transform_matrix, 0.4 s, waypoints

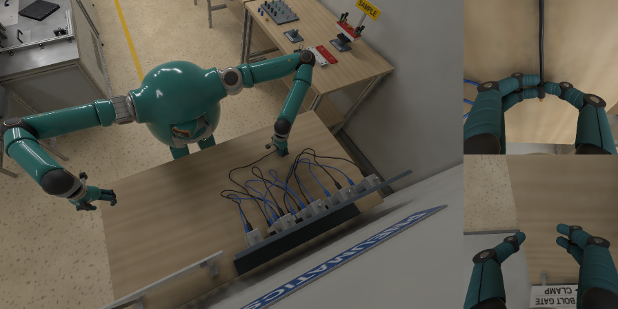R 345 -421 176, 1 0 -100, 0 100 0, 50, tips 0 -34 146, 12 33 147, -12 33 147. L 331 396 11, -1 16 -99, -100 -4 0, 6, tips 0 13 129, 12 -9 130, -12 -11 131. Base. Camera 722 -65 974, -42 20 -88, 40 92 2
right matrix: -1.000 0.000 0.007 0.345 0.000 1.000 -0.004 -0.421 -0.007 -0.004 -1.000 0.176; gripper: 0.050; thumb: 0.000 -0.034 0.146; index: 0.012 0.033 0.147; middle: -0.012 0.033 0.147
left matrix: 0.038 -0.999 -0.006 0.331 -0.986 -0.038 0.162 0.396 -0.162 0.000 -0.987 0.011; gripper: 0.006; thumb: 0.000 0.013 0.129; index: 0.012 -0.009 0.130; middle: -0.012 -0.011 0.131
base: 0.000 0.000 0.000

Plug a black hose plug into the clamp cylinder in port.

left matrix: -0.371 -0.926 0.060 0.358 -0.914 0.376 0.153 0.334 -0.164 0.002 -0.986 0.153; gripper: 0.000; thumb: 0.000 -0.001 0.120; index: 0.012 0.001 0.124; middle: -0.012 0.002 0.123
